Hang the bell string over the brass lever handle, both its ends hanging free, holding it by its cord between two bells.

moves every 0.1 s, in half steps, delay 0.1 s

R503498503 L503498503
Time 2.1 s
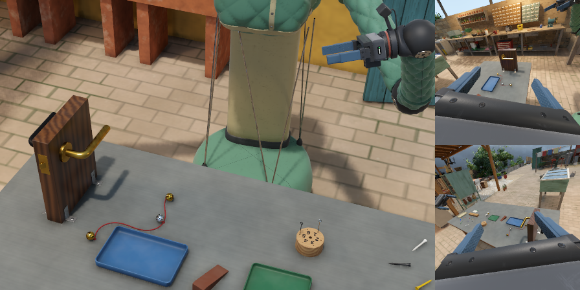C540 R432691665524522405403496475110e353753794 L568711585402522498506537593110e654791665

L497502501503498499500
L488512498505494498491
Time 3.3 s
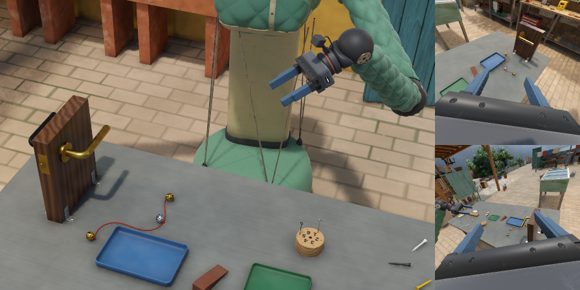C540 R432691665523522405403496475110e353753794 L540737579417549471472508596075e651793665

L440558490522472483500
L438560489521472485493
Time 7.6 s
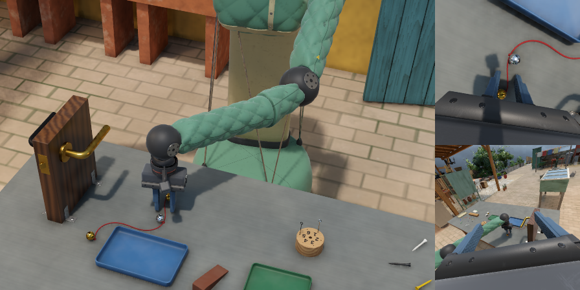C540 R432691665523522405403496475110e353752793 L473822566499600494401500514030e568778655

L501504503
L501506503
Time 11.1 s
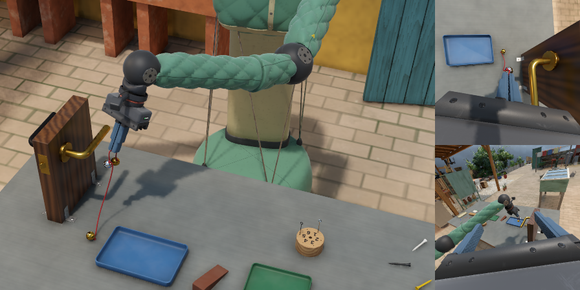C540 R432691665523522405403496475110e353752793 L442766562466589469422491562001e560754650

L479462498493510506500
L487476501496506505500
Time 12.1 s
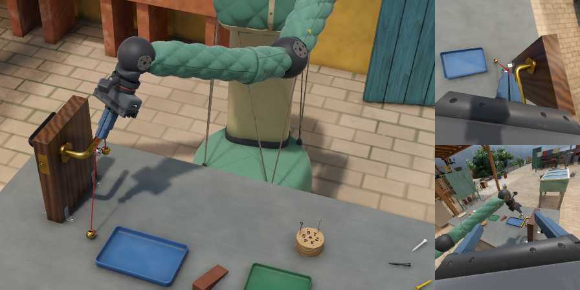C540 R432691665523522405403496475110e353752793 L436758563459585468428491568001e557751651

L518472543500506500500
L522466554500506500500
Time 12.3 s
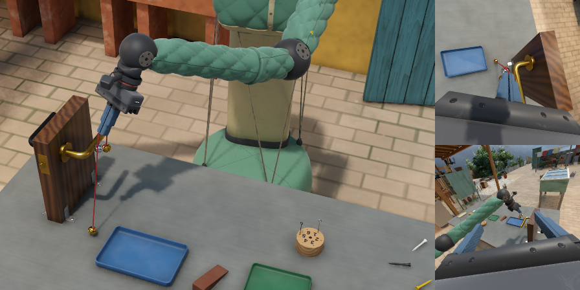C540 R432691665524522405403496475110e353752793 L437756565459585468428491569001e559752650

L524462565502508501500
L525460578502510501500
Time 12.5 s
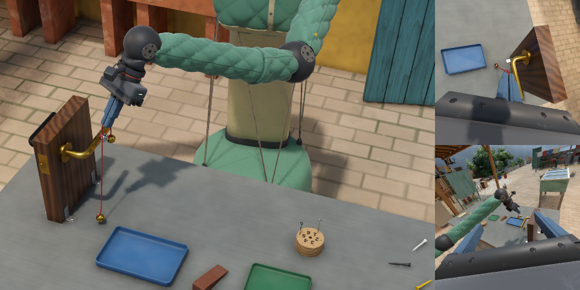C540 R432691665524522405403496475110e353752793 L439753570458585469430492571001e563754649

L526462589502510501500e522526500
L521466594502510501500e516530504
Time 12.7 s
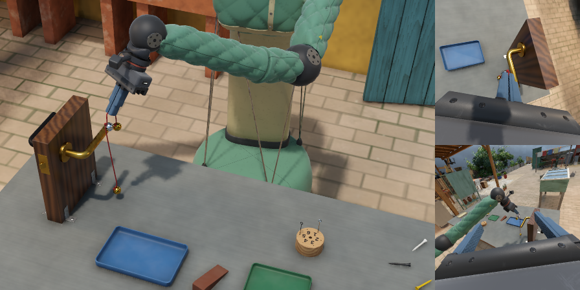C540 R432691665524522405403496475110e353753793 L442749578457585470432491573001e567756648

L510474590502510501500
L496486578502510501500
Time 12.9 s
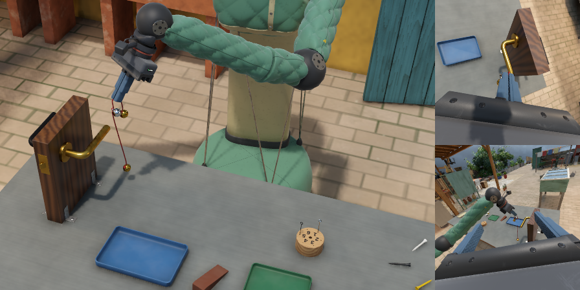C540 R432691665524522405403496475110e353753793 L444746588456585472435491575001e570760648

L475494563502508501500
L459496544502508501500
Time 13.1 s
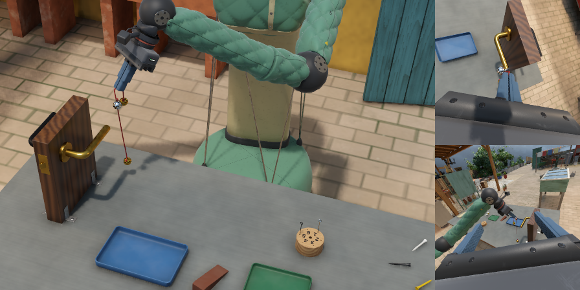C540 R432690665524522405403496475110e353752793 L444745596454585474437491577001e571762648

L450496524502508501500
L451496505502506501500
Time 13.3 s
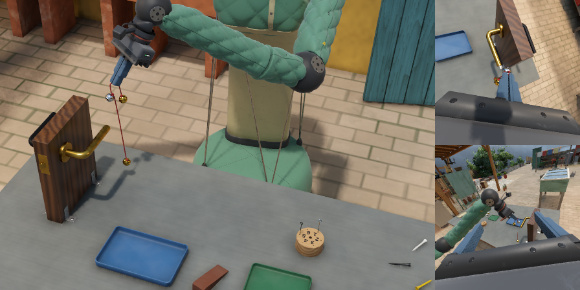C540 R432691665524522405403496475110e353753793 L440745601454585475439490579001e568762649

L459496480502506501500
L466496459500506500500e450472513
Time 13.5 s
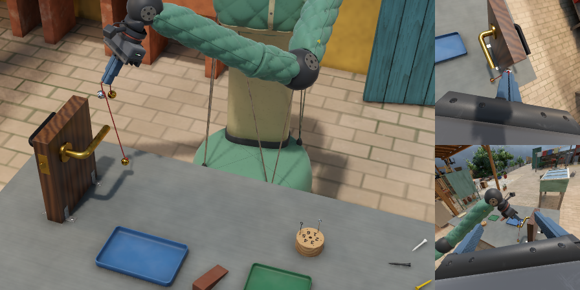C540 R432691665524522405403497475110e353753793 L434745601453585477441489580001e564760650

L472496440499508502500e448466512
L476496429499508502500e448458512
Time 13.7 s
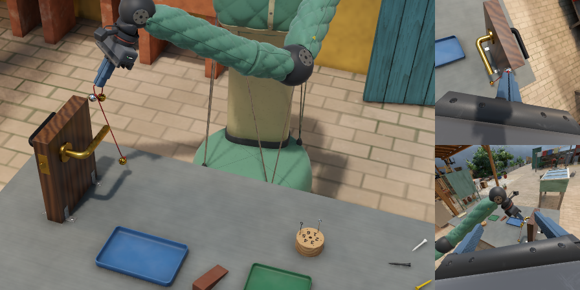C540 R432691665523522405403496475110e353752793 L430745597453585478443489582001e560757651

L490498427499508502500
L506500436499506502500
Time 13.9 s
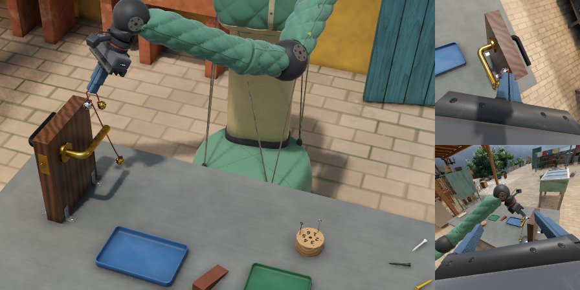C540 R432691665523522405403496475110e353752793 L427745589452585480446489583001e556753651

L527502446499506502500
R506496502 L546508458499506502500
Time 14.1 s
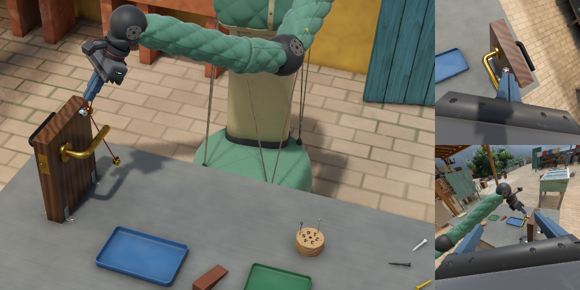C540 R432691665523522405403497475110e353752793 L427745582451585482448488585001e554749651

L568516464499508502500
L578526470501510503500
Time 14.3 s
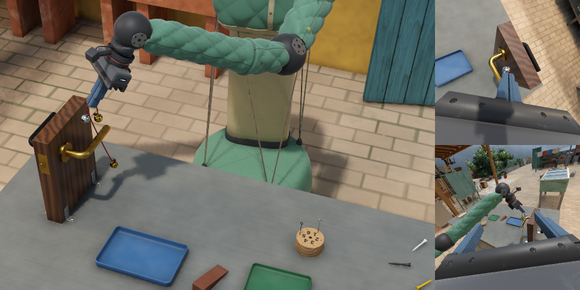C540 R432691665523522405403496475110e353752793 L431746577450585483450488586001e557749650

L579546473502510501500e541540494
L573562477502510501500e537550499
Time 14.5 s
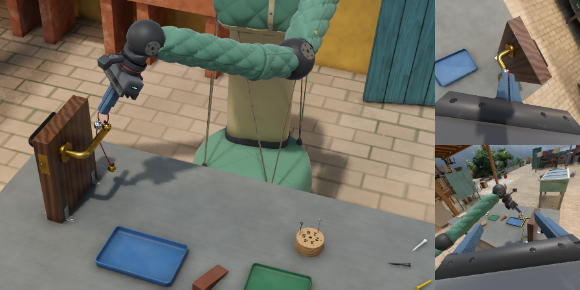C540 R432691665523522405403496475110e353752793 L439749574449585485453488588001e563752649

L558580484502510501500
L540590490501510503500
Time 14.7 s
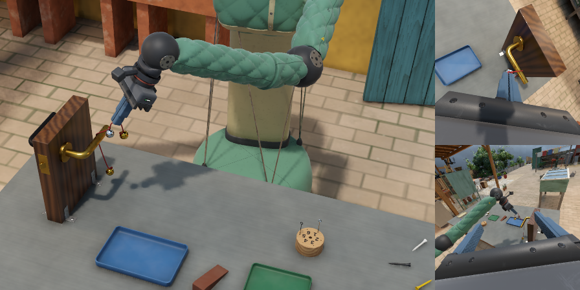C540 R432691665523522405403496475110e353753793 L446756571448585487457487589001e568758648

L514596497
L496596505500502500500
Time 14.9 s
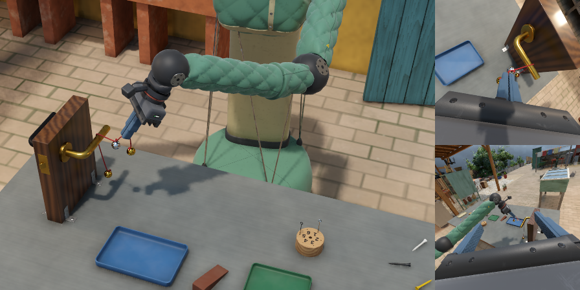C540 R432691665524522405403496475110e353753793 L450766570447584489460486591001e573764648

L473588513e466536521
L461574517e453528522
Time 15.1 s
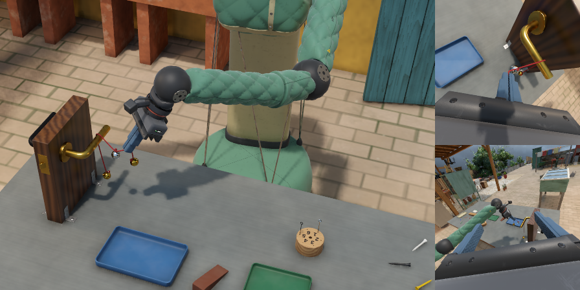C540 R432691665524522405403496475110e353753793 L450776570447584490461486591001e574770650

L457556518
L462538515
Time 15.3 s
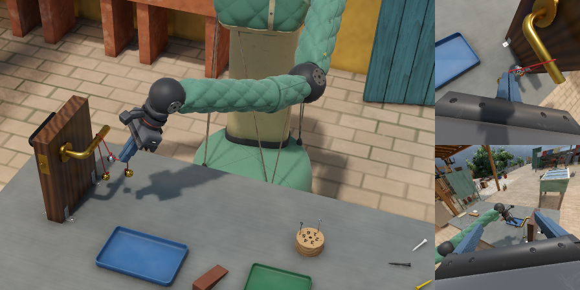C540 R432691665524522405403496475110e353752793 L446785571447584490461486591001e571773652

L476520512
L486512509
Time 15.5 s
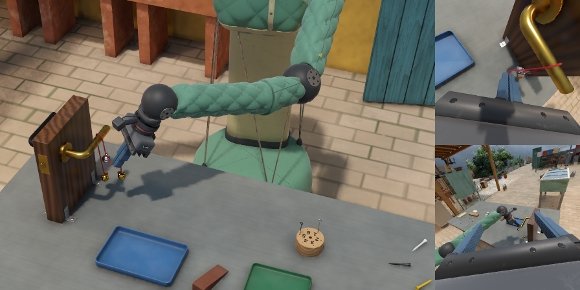C540 R432691665524522405403497475110e353752793 L441789573447584490461486591001e568775653

L493502506
hold
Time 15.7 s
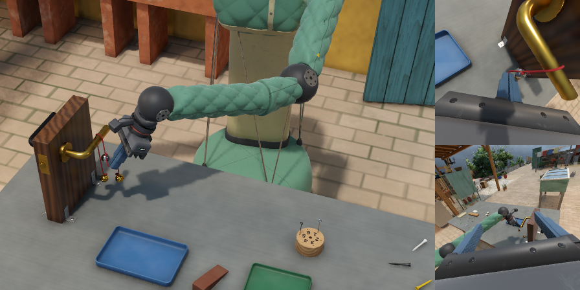C540 R432691665523522405403496475110e353752793 L439791573447584490461486591001e567775654

hold
hold
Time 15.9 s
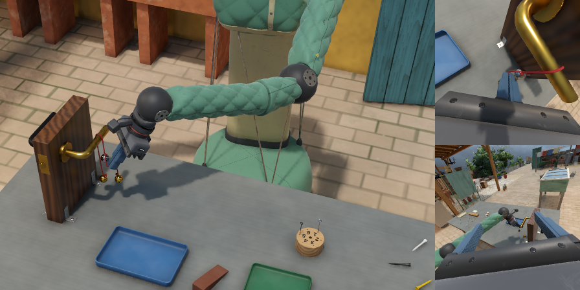C540 R432691665523522405403496475110e353752793 L439791574447584490461486591001e566775654

L504496501500500500532
hold
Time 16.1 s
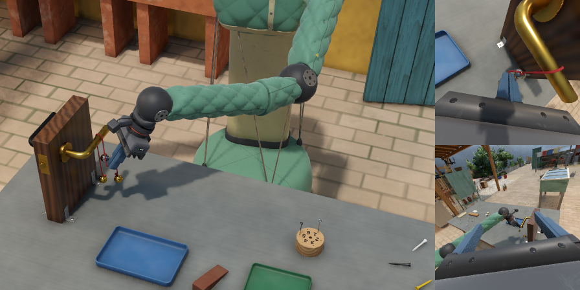C540 R432691665523522405403496475110e353752793 L439791574447584490461486591001e566775654

hold
hold
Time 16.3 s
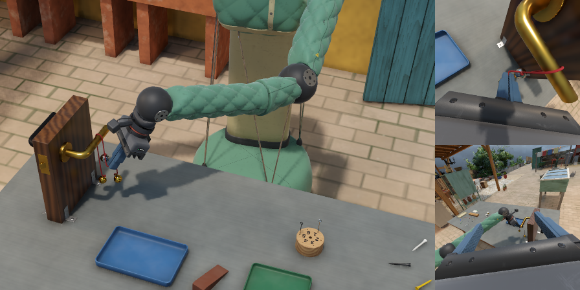C540 R432691665523522405403496475110e353752793 L439791574447584490461486591004e566775654

hold
hold
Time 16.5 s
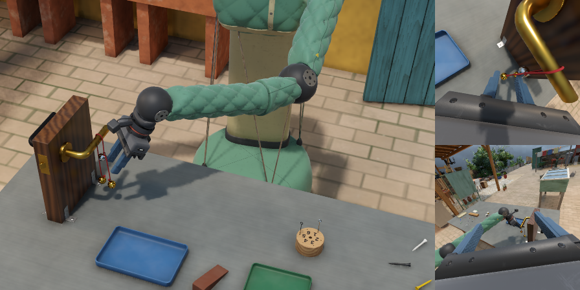C540 R432691665523522405403496475110e353752793 L439791574447585490461486591033e566775654

L506494500500500500504
L518492498
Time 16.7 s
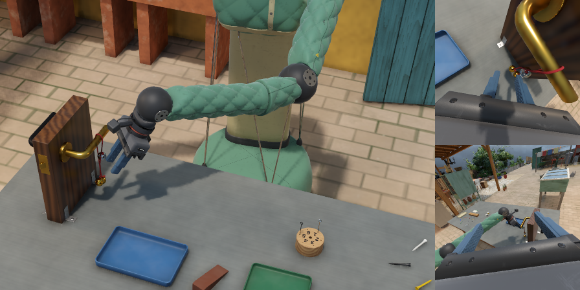C540 R432691665523522405403496475110e353752793 L439791574447585490461486591033e566775654

L536486495500500500510
L559476491
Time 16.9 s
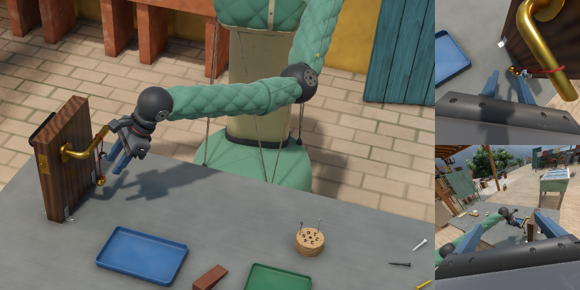C540 R432691665524522405403496475110e353752793 L440791573448585490461486591037e567775654

L578462492500500500513
L585452501e549504489
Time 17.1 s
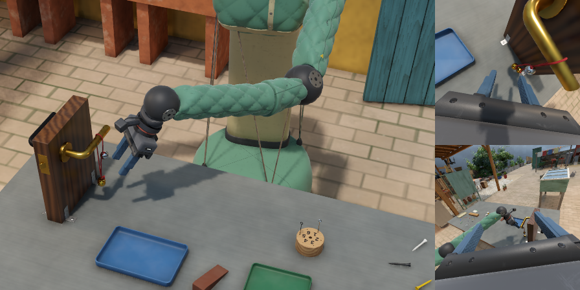C540 R432691665524522405403497475110e353752793 L446789572448585490461487591047e572776653

L582444510500500500506e549504491
L573442516e546500492
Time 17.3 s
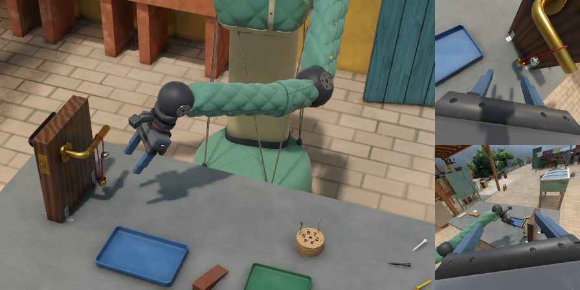C540 R432691665524522405403496475110e353752793 L454785572448585490461487591060e579777651

L560446517
L539460515
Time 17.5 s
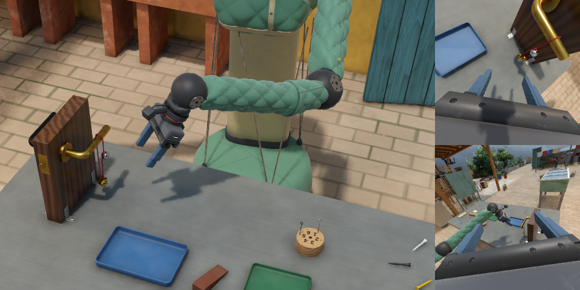C540 R432690665524522405403496475110e353753793 L462779573448585489460487591066e586777650

L522474511
R501498503
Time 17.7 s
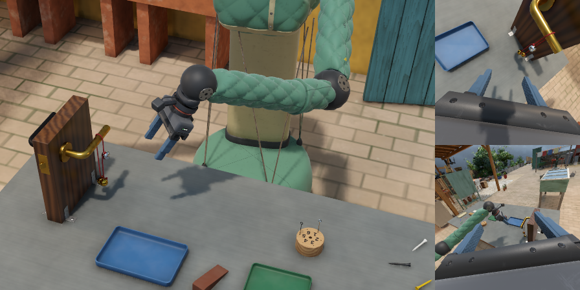C540 R432691665524522405403496475110e353753793 L467775575448585489460487591066e589777650

L506494502
hold
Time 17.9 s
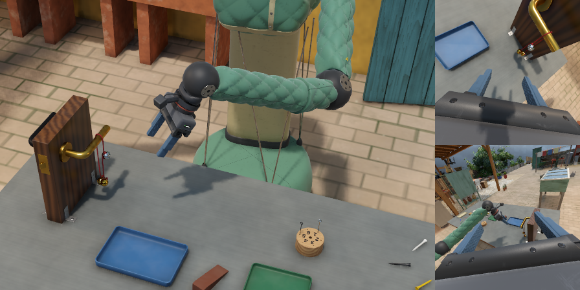C540 R432691665524522405403496475110e353753794 L467774575448585490461487591066e590777649

hold
hold
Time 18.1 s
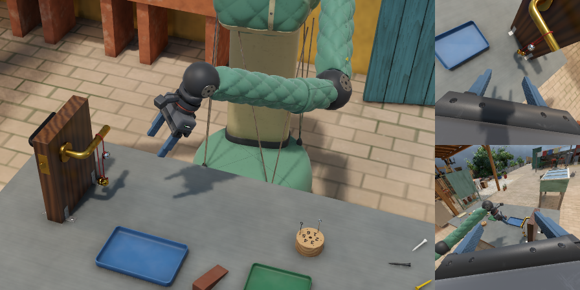C540 R432691665524522405403497475110e353753794 L468774575448585490461487591066e590777649

R503496503
hold
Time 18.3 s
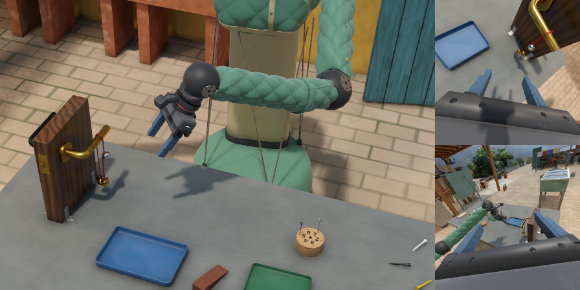C540 R432691665524522405403496475110e353753794 L468774575448585490461487591066e590777649

hold
R504496501 L504496501
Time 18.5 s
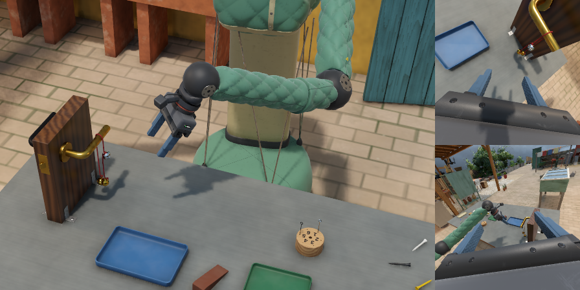C540 R432691665523522405403496475110e353753794 L467774575448585490461487591066e590777649

hold
hold
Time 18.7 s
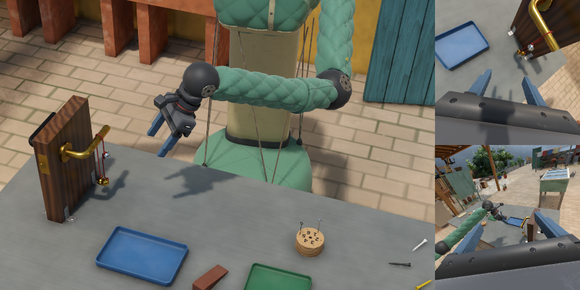C540 R432691665523522405403496475110e353753793 L467774575448585490461487591066e590777649

hold
hold
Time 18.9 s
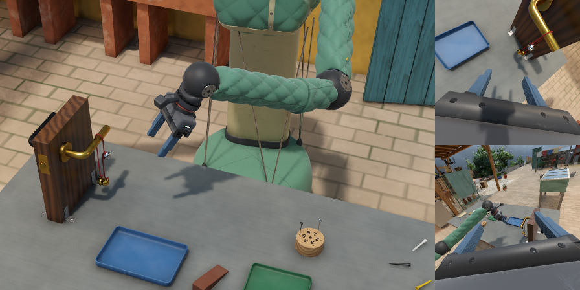C540 R432691665523522405403496475110e353753793 L468774575448585490461487591066e590777649

hold
hold
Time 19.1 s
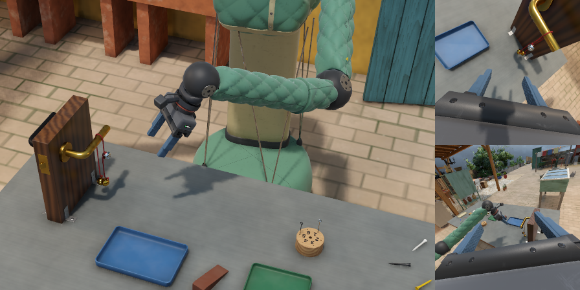C540 R432691665523522405403496475110e353753793 L468774575448585490461487591066e590777649

hold
hold
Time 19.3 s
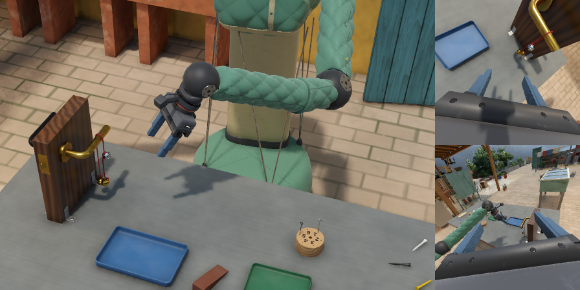C540 R432691665523522405403496475110e353753793 L468774575448585490461487591066e590777649

hold
hold
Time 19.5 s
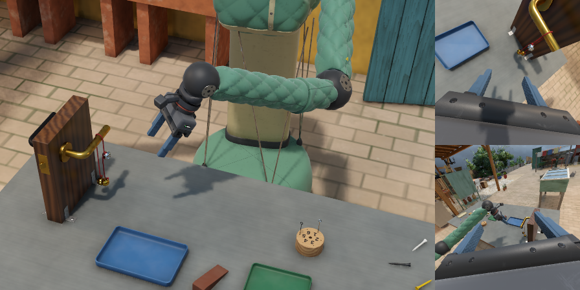C540 R432691665523522405403496475110e353753793 L468774575448585490461487591066e590777649

hold
hold
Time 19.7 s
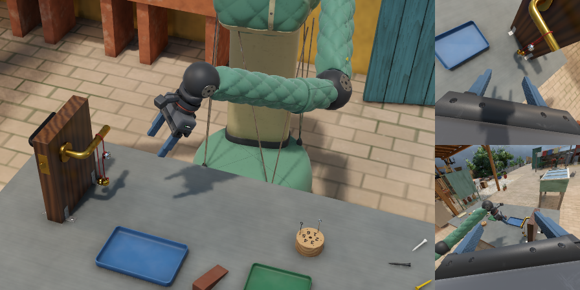C540 R432691665523522405403496475110e353753793 L468774575448585490461487591066e590777649

hold
hold
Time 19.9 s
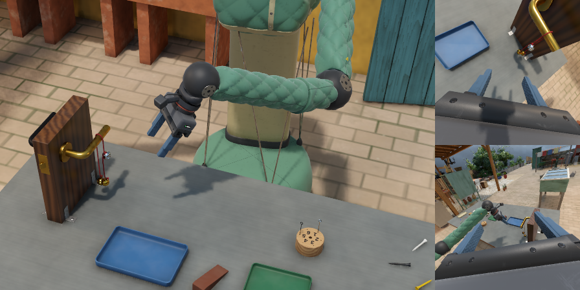C540 R432691665523522405403496475110e353753793 L468774575448585490461487591066e590777649

done
